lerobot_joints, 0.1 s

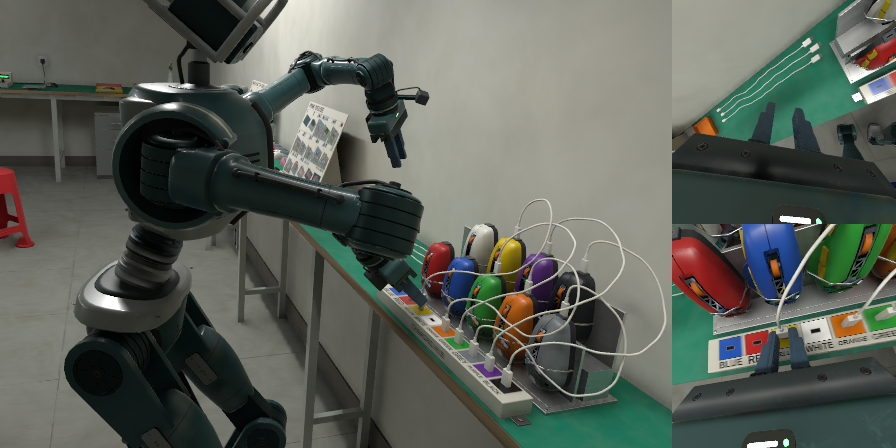R joints 86 22 -110 120 28 -71 95, 449 7 857, 66 25 -71, 36 -93 1, 15. L joints 130 57 -107 124 90 -99 36, 415 278 1075, 36 29 -89, -35 -84 -41, 26. Torso joints 349. Base. Camera 276 -1061 1307, 1 96 -28, 100 1 7
{"right_j1.pos": 86.1, "right_j2.pos": 22.2, "right_j3.pos": -110.4, "right_j4.pos": 119.5, "right_j5.pos": 28.2, "right_j6.pos": -70.8, "right_j7.pos": 94.6, "right_grip.pos": 13, "left_j1.pos": 129.6, "left_j2.pos": 57.3, "left_j3.pos": -106.8, "left_j4.pos": 124.0, "left_j5.pos": 89.8, "left_j6.pos": -98.5, "left_j7.pos": 35.9, "left_grip.pos": 23, "t1.pos": 348.5, "forward.pos": 0.0, "left.pos": 0.0, "turn_left.pos": 0.0}

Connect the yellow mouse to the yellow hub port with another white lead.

{"right_j1.pos": 84.8, "right_j2.pos": 22.0, "right_j3.pos": -111.0, "right_j4.pos": 118.7, "right_j5.pos": 26.9, "right_j6.pos": -70.4, "right_j7.pos": 94.9, "right_grip.pos": 0, "left_j1.pos": 129.5, "left_j2.pos": 57.2, "left_j3.pos": -106.9, "left_j4.pos": 123.9, "left_j5.pos": 89.8, "left_j6.pos": -98.4, "left_j7.pos": 35.8, "left_grip.pos": 23, "t1.pos": 348.4, "forward.pos": 0.0, "left.pos": 0.2, "turn_left.pos": 0.0}
